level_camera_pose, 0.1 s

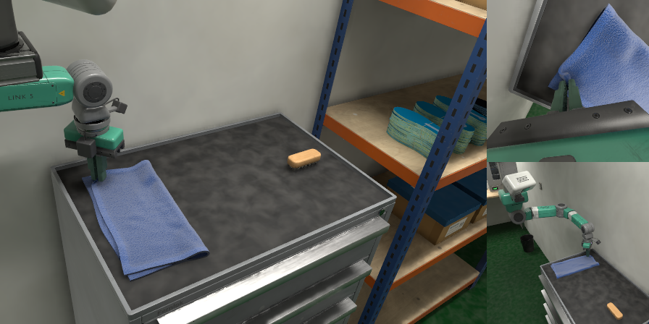R -253 612 793, 1 100 4, 98 0 -21, 6. Base. Camera 640, 6 56 82, 99 -11 0
R437653448501600504598500479006 B500500500

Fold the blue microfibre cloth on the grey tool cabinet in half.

R435652449501600504598500478026
